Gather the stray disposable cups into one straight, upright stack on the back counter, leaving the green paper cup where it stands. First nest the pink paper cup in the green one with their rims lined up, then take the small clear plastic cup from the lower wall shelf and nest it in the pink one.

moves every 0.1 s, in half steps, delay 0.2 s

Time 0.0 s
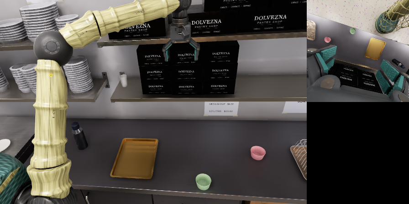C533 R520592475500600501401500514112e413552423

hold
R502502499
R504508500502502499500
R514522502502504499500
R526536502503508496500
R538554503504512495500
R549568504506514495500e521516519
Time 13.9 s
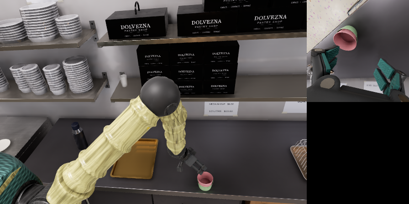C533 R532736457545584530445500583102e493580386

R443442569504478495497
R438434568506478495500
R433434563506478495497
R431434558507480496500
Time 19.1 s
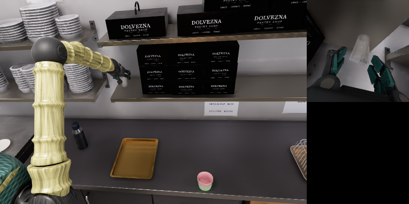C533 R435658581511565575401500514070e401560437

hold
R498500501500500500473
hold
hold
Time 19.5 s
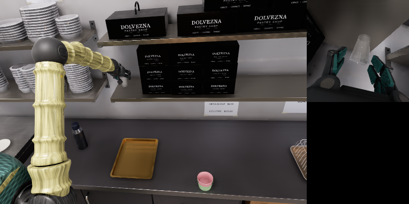C533 R435658582511565576401500514070e401561438

hold
hold
hold
R500500500500500500496
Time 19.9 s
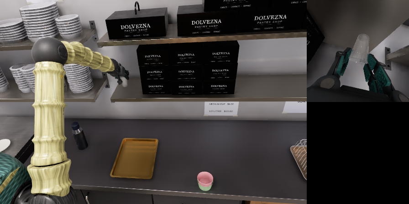C533 R435657582511565576401500514046e401561438

hold
hold
hold
hold
hold
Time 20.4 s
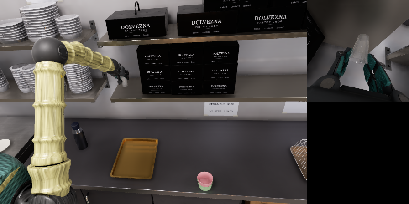C533 R435657582511565576401500514046e402561438

hold
hold
R497502499
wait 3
R499496498
R500490491
R502478477
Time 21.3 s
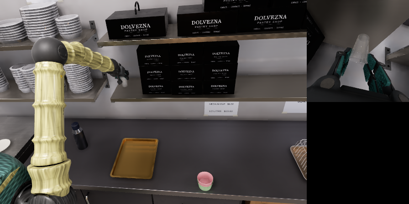C533 R435657582511564576401500514046e401561438

R506470459
R518476435
R531488417
R539496406
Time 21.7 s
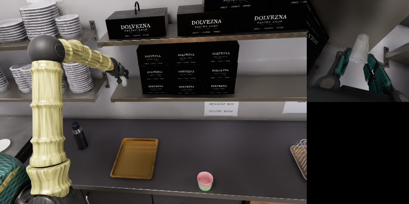C533 R436653573511564576401500514046e404555429

R542498402
R541498400
R539498401
R543504404500504500500
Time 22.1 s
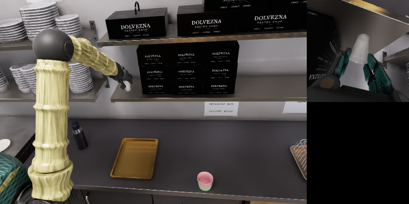C533 R444652554511564576401500514046e417549416

R548510406500508500500
R553522410498512501500
R556530415498516501500e542496445
R557540423499522498500e541502461
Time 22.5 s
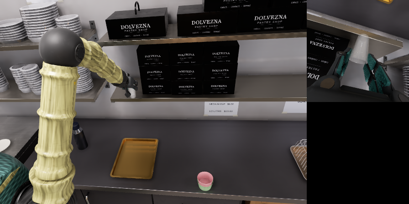C533 R456655531515564575402500519046e434544394

R565550429499528498500e536506477
R567558437500532500500e533510494
R566566444498536501500e531516511
R566568448497538499500e530520523
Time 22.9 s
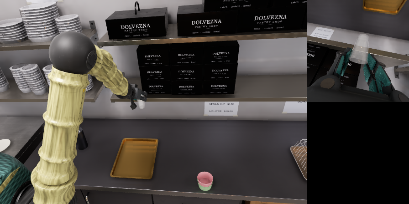C533 R469665515528564572407499537046e444546387

R568570449499538498500e529522530
R568570449499538498500e530524536
R568570449500538500500e532526540
R568570449500538500500e529528544
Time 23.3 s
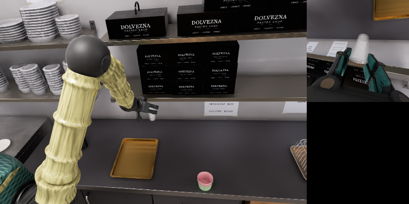C533 R482678505544564562419500558046e450549391

R566570448499538498500e530532545
R566570448499538498500
R568570448499538498500
R568570448500538500500
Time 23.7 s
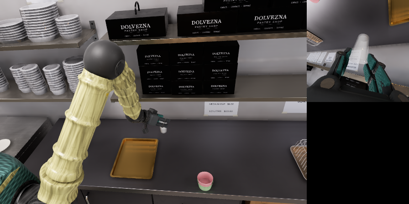C533 R498695493561564546440500580046e460558401

R565568447500538500500
R566566444499536498500e537544537
R563564439499534498500
R560560433500530500500
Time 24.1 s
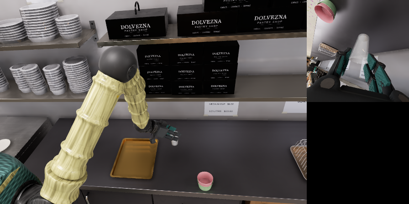C533 R512710481571564527464500593046e467567410

R558556428500526500500
R555552423499524498500
R549548419499522498500e546536490
R543542422500518500500
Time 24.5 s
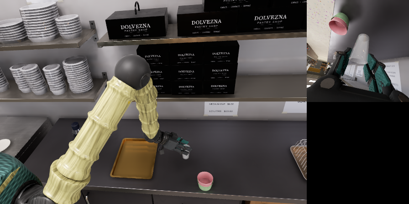C533 R524721468575565514482500598046e475573411

R540536424500514500500
R530526435500510500500
R520520452500506500500
R512510471499504498500
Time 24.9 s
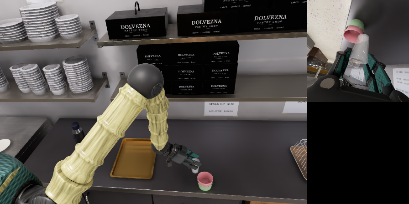C533 R534731451576564505494500600046e484580408

R506504486
R500502496500502500500
hold
R498498501
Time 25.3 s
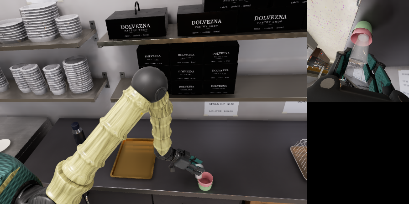C533 R536733445577564503497500600046e487582406

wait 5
R498496501
hold
hold
hold
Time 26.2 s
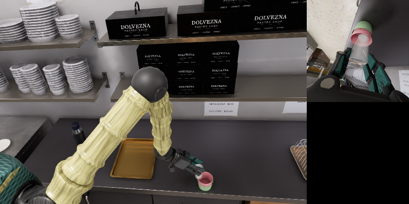C533 R536733445577564503497500600046e487582405

R504500498
R511500499
R522502500
R532506502e514510493
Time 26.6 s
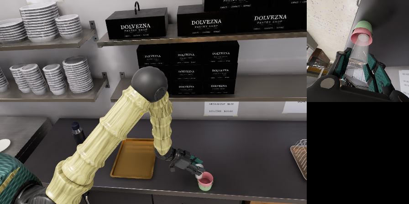C533 R537733445577564502497500600046e487582405

R534518501e522522495
R529532499e526532502
R515540499e527538509
R504540500e523536511
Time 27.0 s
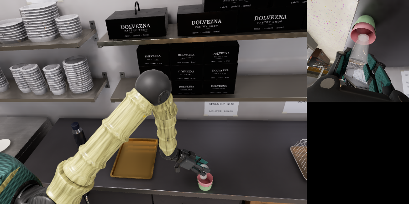C533 R543736446577564502497500600046e490585405

R497534499e520532508
R497526499
R497518499
R498510501
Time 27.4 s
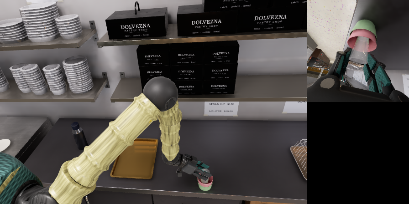C533 R545745446577564502497500600046e496594407

R498504501
hold
hold
hold
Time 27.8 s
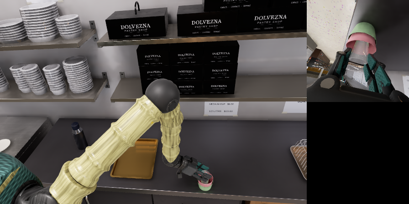C533 R545746446577564502497500600046e497595408

R500498500500500500524
hold
hold
hold
hold
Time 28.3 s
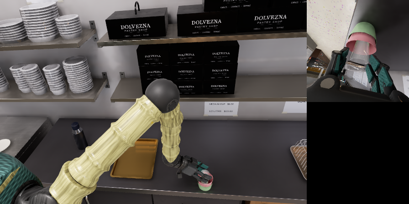C533 R545746446577564502497500600070e497595408

R496496500
R491492500500500500508
R479478499
R463466499500500500520
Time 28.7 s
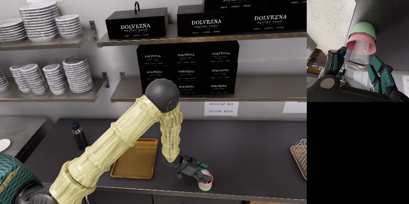C533 R545746446577564503497500600070e496595408

R440460497
R422460497500500500515e470462502
R413466497e469468505
R413474497500502500510e471474513
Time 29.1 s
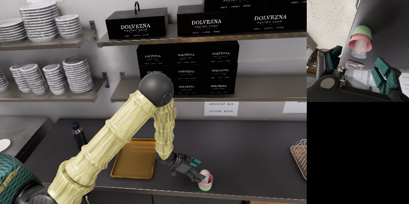C533 R532738445576564503496500600101e490586407

R425480498e473480514
R441484499e480484513
R462490499e487492509
R481494498e493496504
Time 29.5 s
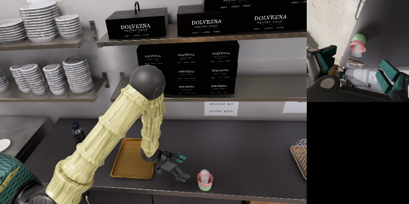C533 R518734445577564503497499600111e486582409

R493498499e496498502
Re498500501
hold
hold
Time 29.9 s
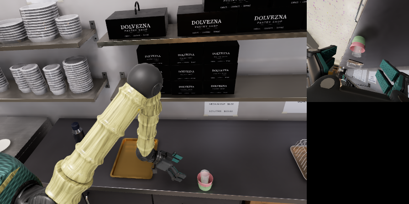C533 R514733444577564502497500600111e484581410

hold
hold
hold
hold
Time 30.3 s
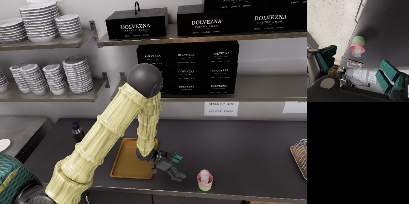C533 R514733445576564502497500600111e484581410

hold
hold
hold
hold
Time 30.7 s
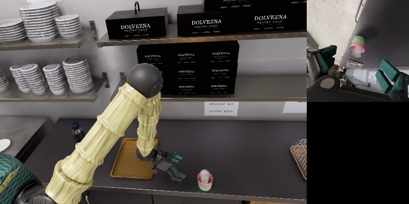C533 R514733445576564502497500600111e484581410

done
